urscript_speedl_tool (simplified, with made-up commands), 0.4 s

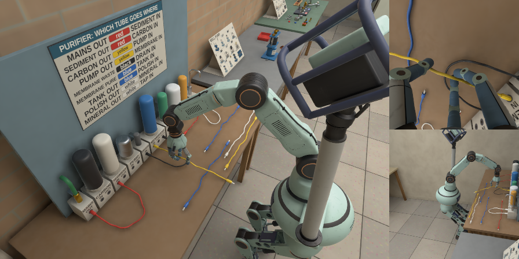R -71 894 763, 6 100 -6, -78 9 61, 30, tips 0 -53 147, 6 3 146, -8 5 147. Base. Camera 1766, 0 68 73, 100 0 0

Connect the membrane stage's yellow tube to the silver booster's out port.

speedl(in_tool([0.000, -0.260, 0.012, 0.24, -0.01, 0.00]), a=5)
rq_move(205)
set_thumb([0.000, 0.000, 0.000])
set_index([0.000, 0.000, 0.000])
set_middle([0.000, 0.000, 0.000])
set_base([0.000, 0.000, 0.000])
